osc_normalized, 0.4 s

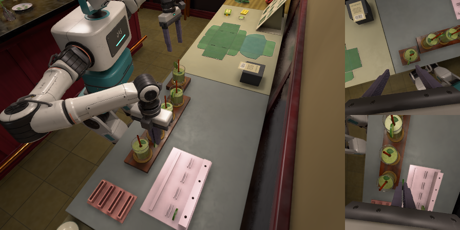R 401 -366 151, 1 -1 -100, 98 -19 2, 5. L 353 186 223, 16 -6 -98, -35 -94 0, 92. Camera 563 -727 760, -16 62 -77, 97 22 -3

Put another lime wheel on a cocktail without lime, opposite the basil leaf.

[-0.268, 0.397, 0.077, 0.011, 0.000, -0.014, 0.89, 0.000, 0.000, 0.000, 0.000, 0.000, 0.000, -0.43]
